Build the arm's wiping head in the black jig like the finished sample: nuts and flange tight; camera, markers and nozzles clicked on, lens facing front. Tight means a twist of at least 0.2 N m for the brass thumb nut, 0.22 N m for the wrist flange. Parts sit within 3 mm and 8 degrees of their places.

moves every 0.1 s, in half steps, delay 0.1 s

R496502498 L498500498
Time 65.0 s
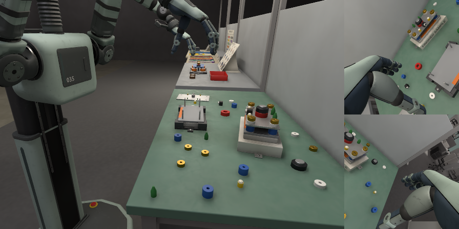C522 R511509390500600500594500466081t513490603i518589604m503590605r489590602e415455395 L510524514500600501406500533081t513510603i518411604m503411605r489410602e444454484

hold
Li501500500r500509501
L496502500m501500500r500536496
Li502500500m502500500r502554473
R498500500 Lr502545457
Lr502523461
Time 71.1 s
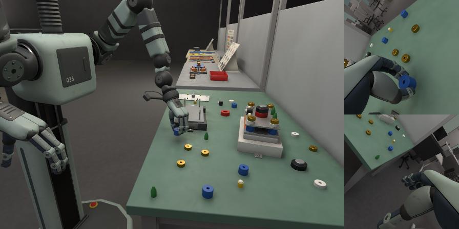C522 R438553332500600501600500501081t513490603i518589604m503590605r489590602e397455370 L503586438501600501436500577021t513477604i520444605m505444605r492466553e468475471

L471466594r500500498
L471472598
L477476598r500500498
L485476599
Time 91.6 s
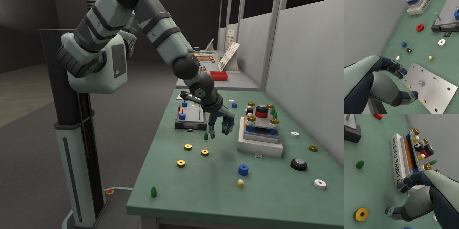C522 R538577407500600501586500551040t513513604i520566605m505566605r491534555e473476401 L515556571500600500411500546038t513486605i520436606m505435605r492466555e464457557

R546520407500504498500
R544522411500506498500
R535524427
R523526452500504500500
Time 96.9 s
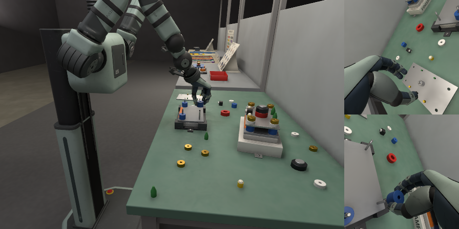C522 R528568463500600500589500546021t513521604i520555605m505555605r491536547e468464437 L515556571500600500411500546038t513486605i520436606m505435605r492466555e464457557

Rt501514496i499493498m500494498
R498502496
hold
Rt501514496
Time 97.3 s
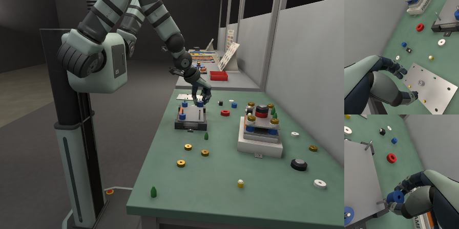C522 R528568463500600500589500546021t513522604i520555605m504555605r491536547e468464437 L515556571500600500411500546038t513486605i520436606m505435605r492466555e464457557

R498500498
hold
R498504498
R498512500
R498518500
R498516500
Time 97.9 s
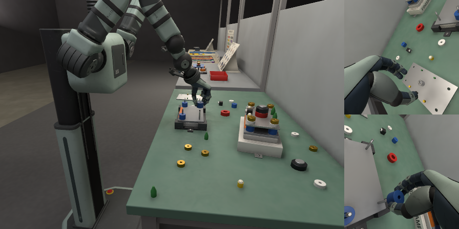C522 R528569463500600500589500546021t513522604i520555605m504555605r491536547e468464437 L515556571500600500411500546038t513486605i520436606m505435605r492466555e464457557

R498516498
R498518498
R498516498
hold
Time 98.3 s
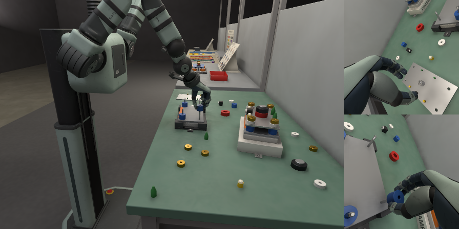C522 R528572464500600500589500546021t513522604i520555605m504555605r491536547e471466437 L515556571500600500411500546038t513486605i520436606m505435605r492466555e464457557

hold
hold
R496518498
R498534498
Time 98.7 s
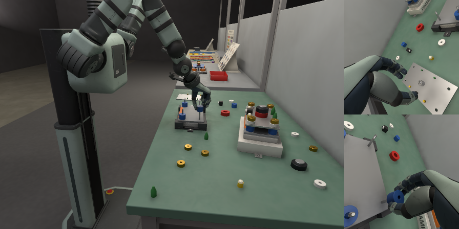C522 R528573464500600500589499546021t513522604i520555605m504555605r491536547e471467437 L515556571500600500411500546038t513486605i520436606m505435605r492466555e464457557

R498540498
R498536498
R498526500
R498518500t500510498i500494499m500495499
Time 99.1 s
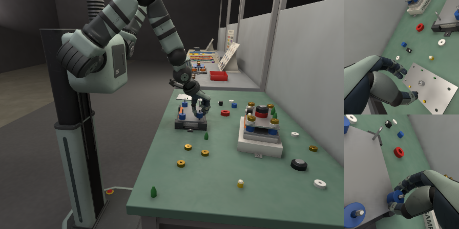C522 R528581463500600500589500546021t513522604i520555605m504556605r491536547e476471438 L515556571500600500411500546038t513486605i520436606m505435605r492466555e464457557

R496512498t500504500i500498500m500498500
R498508498t500499500i500501500m500501500
hold
Rt500500499
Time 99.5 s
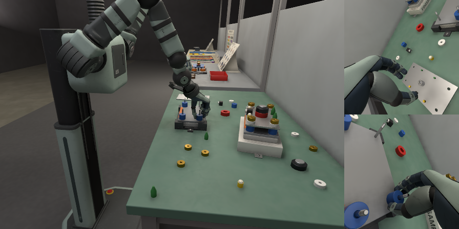C522 R528583464500600500589499546023t512520605i520556606m504556605r491536547e477473438 L515556571500600500411500546038t513486605i520436606m505435605r492466555e464457557

Rt500499500i500501500m500501500
Rt500497500i500503500m500503500
Rt500493500i500508500m500508500r500499502
Rt500494500r500498505
Rt500496500m501505500r500498506
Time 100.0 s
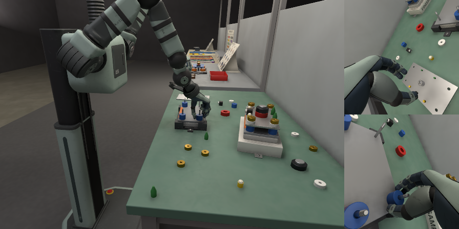C522 R528583464500600500589500546033t512516604i520561605m504562605r491535548e477473438 L515556571500600500411500546038t513486605i520436606m505435605r492466555e464457557

Rt500499500r500499505
R498486498r500500504 L509504491t500501500i500499500m500499500e517506491
R498452498r500500503 L532514476500504500500e546516477
R493428482500502500500 L555522462500506500500e560524472
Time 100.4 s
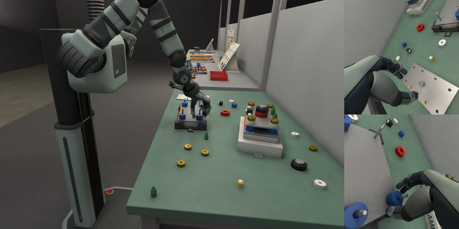C522 R528581464500600500589500546038t512514604i520564605m505565605r492534554e477472438 L517557570500600500411500546039t513486605i520435606m505435605r492466555e466457556

R481428451500504500500 L571528451500508500500
R466442422500506500500 L578530446500508500500
R459458405500508500500 L580532444500508498500e549532487
R457472397500508500500 L578532444500506498500e545534491
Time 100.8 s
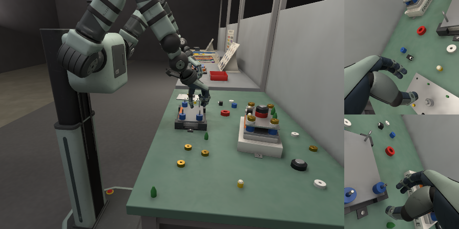C522 R523567453501600500590499543038t512514604i520564605m505565605r492534555e466462432 L532563560499600500414500551040t513487605i520435606m505435605r492466555e478463551

R456478393500508500500 L580532446500506498500
R457480395500508500500 L581530448500508500500
R457482395500508500500 L581530448500508500500
R457484395500508500500 L579532448500508498500
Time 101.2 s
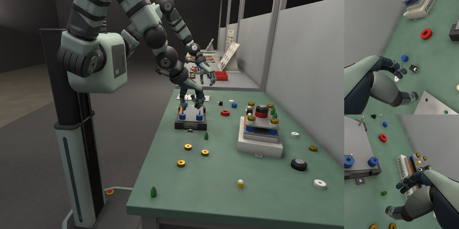C522 R514562431501600500593499538038t512514604i520564605m505565605r492534555e455456416 L549569549499600499417500556040t513487605i520435606m505434605r492466555e488471548

R455484395500508500500 L578532446500508498500
R455482395500508500500 L581532448500506498500
R457482397500508502500e444496474 L581534448500506498500
R457482397498508502500e472490508 L577534451500508498500
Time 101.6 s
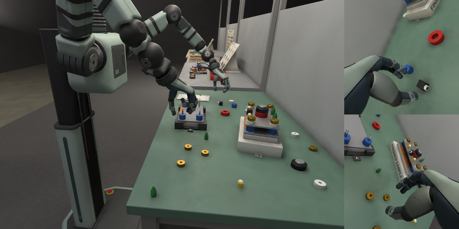C522 R505558409501600501595499532038t512514604i520564605m505565605r492534555e441455402 L567576538499600499420500560040t513487605i520435606m505434605r492466555e497482545

R457482395498508500500e491490519 L571536455500508498500
R459486399498508500500e503496508 L558536466500506498500
R459492403500508500500e514504501 L538534477500506498500
R464498416500508500500e528508498 L519524489500506498500
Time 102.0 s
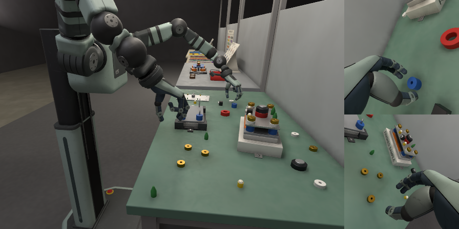C522 R496555388501600500596499527038t512514604i520564605m505565605r492534555e437454403 L580583529500600499423500564040t513487605i520435606m505434605r492466555e504497543

R472508442500508500500e534510498 L506512496
R484512469e530510496
R493510486
R498504496498502500500
